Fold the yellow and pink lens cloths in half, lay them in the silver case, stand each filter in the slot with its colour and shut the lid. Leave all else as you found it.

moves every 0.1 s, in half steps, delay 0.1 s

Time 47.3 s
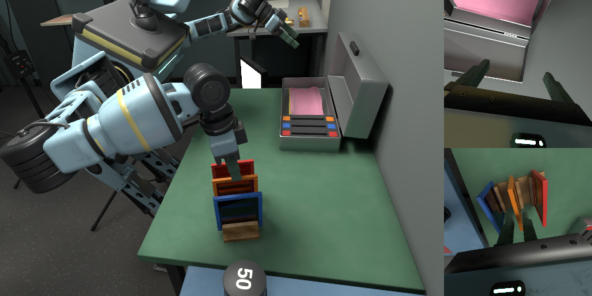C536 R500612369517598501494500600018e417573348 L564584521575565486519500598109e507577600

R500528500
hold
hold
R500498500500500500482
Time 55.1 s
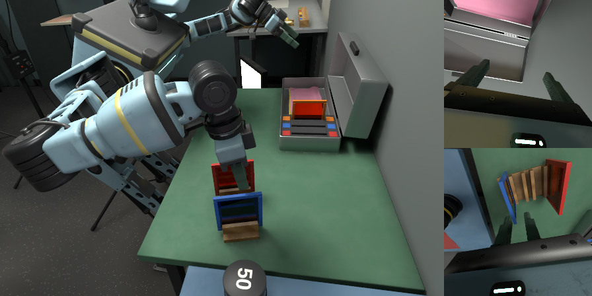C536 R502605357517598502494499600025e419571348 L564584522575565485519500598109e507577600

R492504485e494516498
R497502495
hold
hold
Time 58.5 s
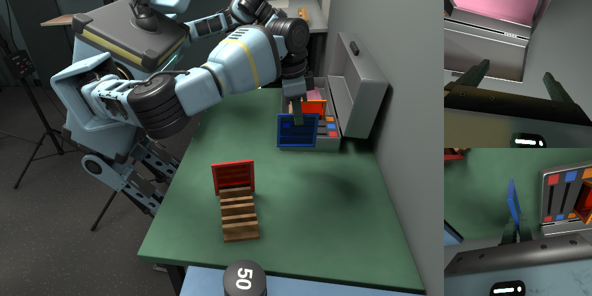C536 R546602415517599497514500599007e471563375 L564584521575565486519500598109e507577600

R542496598500506500500
R546502596501506498500e552486577
R549510590501506498500e549494580
R545516573500504500500e542506574
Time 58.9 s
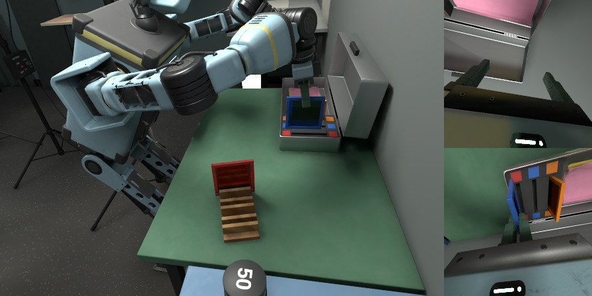C536 R555602434517599497519500598007e483561392 L564584522575565486519500598109e507577600

R536518556500504500500e530504560
R519512527e515502532
R506500508
hold
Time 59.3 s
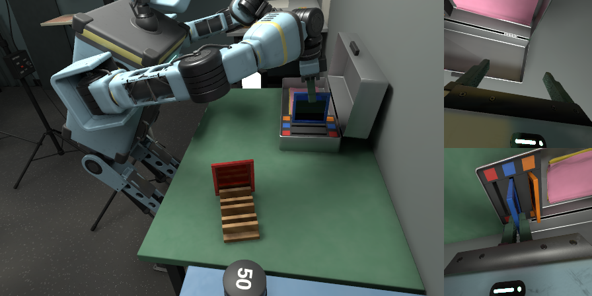C536 R560605441517599497520500598007e487562400 L564584521575564486519500598109e507577600

hold
R500510500
R500522500500498497500
R500526500
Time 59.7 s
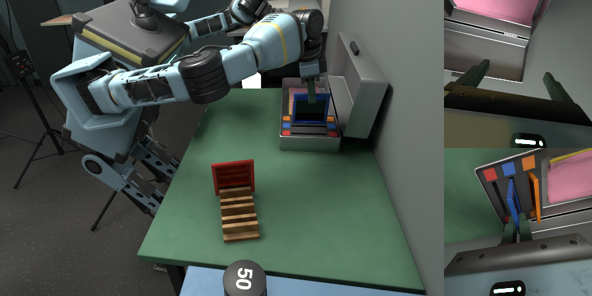C536 R560608441518598497519500598007e487563399 L564584522575565486519500598109e507577600

R500522500500500500500
R500514500
hold
hold
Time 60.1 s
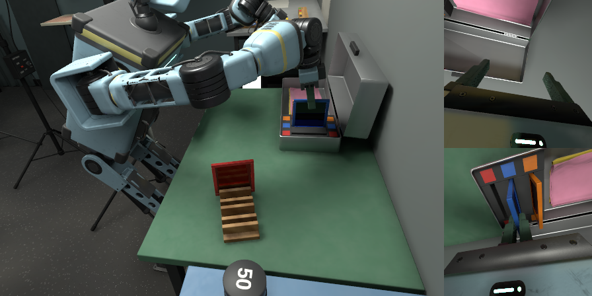C536 R560610441517598496520500598007e487565399 L564584522575565486519500598109e507577600

hold
R500514500
R500530500
R500534500
R500528500500500500512
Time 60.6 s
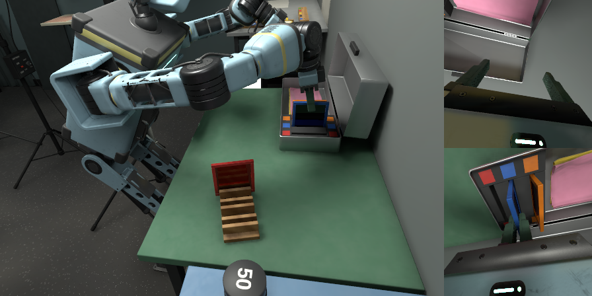C536 R560616441517598496520500598007e488567398 L564584521575565486519500598109e507577600

R500516500
R500506500
hold
hold
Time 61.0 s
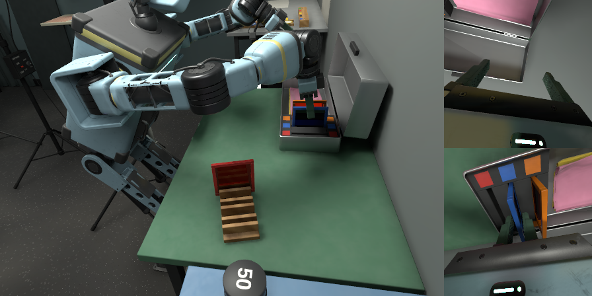C536 R560618441517598496520500598019e488568398 L564584522575565486519500598109e507577600

hold
hold
R498470499
R495440496500500500506
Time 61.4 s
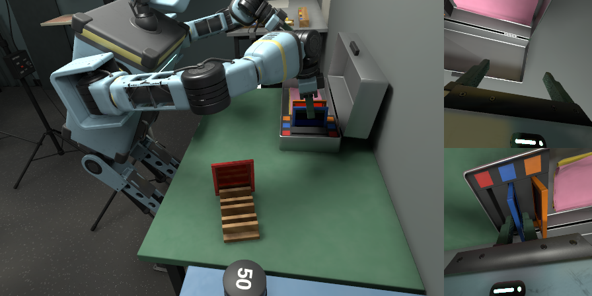C536 R560615441517598496520500598019e487567398 L564584521575565486519500598109e507577600

R477430477500496500500
R456442456500494500500
R438464438500492500500
R427486431500490500500
